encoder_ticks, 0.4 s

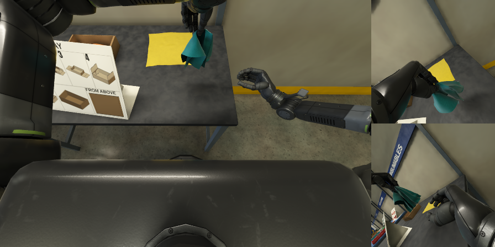R joints 68 69 -115 96 60 51 88, 443 -230 140, 12 99 -3, 97 -12 21, 24, tips 15 27 124, 21 66 126, 4 66 126, -13 67 121, -28 69 109. L joints 104 10 -90 96 56 -91 90, 513 -47 292, 18 2 -98, -98 -8 -18, 0, tips 15 -38 125, 21 -51 126, 3 -51 126, -13 -47 122, -28 -49 109. Torso joints 327. Base. Head 0 66. Camera 60 -3 574, 39 0 -92, 0 -100 0
2825,2829,739,3143,2726,2627,3052,24,15,27,124,21,66,126,4,66,126,-13,67,121,-28,69,109,3231,2160,1019,3140,2680,1015,3073,0,15,-38,125,21,-51,126,3,-51,126,-13,-47,122,-28,-49,109,327,0,0,2048,2049,2799

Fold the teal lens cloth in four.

2739,2782,792,3217,2914,2638,2951,24,15,27,125,21,66,126,4,66,126,-13,67,121,-28,69,109,3231,2160,1020,3140,2680,1014,3073,0,21,-80,100,18,-25,113,5,-39,119,-13,-48,122,-28,-49,109,327,0,0,2048,2049,2799
